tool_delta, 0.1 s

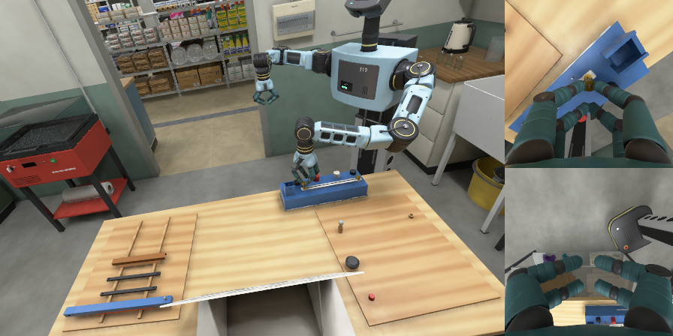R -2 536 1248, 0 100 0, 100 0 9, 13, tips 19 -15 109, 19 14 109, -19 15 109, -19 -15 109. L 118 659 774, 0 100 -1, -81 1 59, 9, tips 18 13 130, 19 -12 131, -19 -5 130, -19 6 130. Base. Camera 770, -9 60 80, 99 14 0

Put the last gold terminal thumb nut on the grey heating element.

R500500500500500500499t500501500i500500500m500499500r500500500 L501499502499499500491t500490496i500516492m500513493r500487493 B500500500
